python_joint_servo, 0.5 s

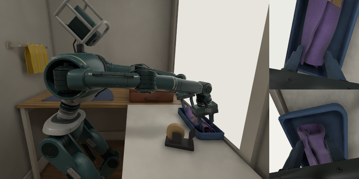R joints 89 4 -111 30 -72 64 -67, 685 -106 51, 23 10 -97, -97 -2 -23, 46. L joints 84 16 -92 43 -84 63 -64, 678 121 54, 25 -25 -93, -97 -3 -25, 46. Torso joints 341. Base. Camera 315 -799 415, 0 97 -24, 100 0 0
right.servo_j([1.558, 0.072, -1.941, 0.531, -1.258, 1.121, -1.173])
right.gripper.move(0.046)
left.servo_j([1.468, 0.274, -1.611, 0.752, -1.469, 1.106, -1.123])
left.gripper.move(0.046)
torso.move(0.341)
base.move(0.000, 0.000, 0.000)

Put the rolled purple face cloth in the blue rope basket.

right.servo_j([1.789, 0.257, -1.958, 0.927, -1.254, 1.191, -0.986])
right.gripper.move(0.051)
left.servo_j([1.625, 0.434, -1.595, 1.060, -1.466, 1.230, -0.953])
left.gripper.move(0.053)
torso.move(0.342)
